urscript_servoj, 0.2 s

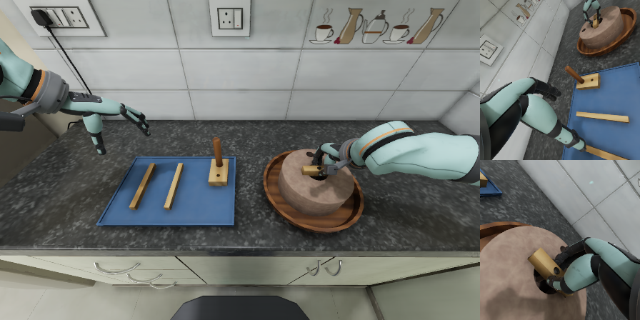R joints 80 85 -68 134 80 -80 98, 465 -225 105, 2 2 -100, 100 5 2, 14, tips 13 27 104, 20 54 105, 5 54 105. L joints 73 96 -39 121 131 -77 25, 439 249 234, 0 0 -100, -70 71 1, 79, tips 13 7 104, 18 -85 105, 3 -85 105. Torso joints 210. Base. Head 0 38. Camera 166 0 470, 67 0 -74, 0 -100 0
servoj([1.3937, 1.4879, -1.1848, 2.3461, 1.3967, -1.3986, 1.7082]) # right
rq_move(209) # right
set_thumb([0.013, 0.027, 0.104]) # right
set_index([0.020, 0.054, 0.105]) # right
set_middle([0.005, 0.054, 0.105]) # right
servoj([1.2759, 1.6756, -0.6798, 2.1050, 2.2915, -1.3453, 0.4291]) # left
rq_move(6) # left
set_thumb([0.013, 0.007, 0.104]) # left
set_index([0.018, -0.085, 0.105]) # left
set_middle([0.003, -0.085, 0.105]) # left
set_torso([0.210])
set_base([0.000, 0.000, 0.0000])
set_head([0.0011, 0.6616])

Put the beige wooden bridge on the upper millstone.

servoj([1.3839, 1.4830, -1.1881, 2.3456, 1.3806, -1.3952, 1.7127]) # right
rq_move(255) # right
set_thumb([0.013, 0.035, 0.102]) # right
set_index([0.020, 0.049, 0.104]) # right
set_middle([0.005, 0.047, 0.103]) # right
set_thumb([0.012, 0.007, 0.104]) # left
set_middle([0.003, -0.086, 0.105]) # left
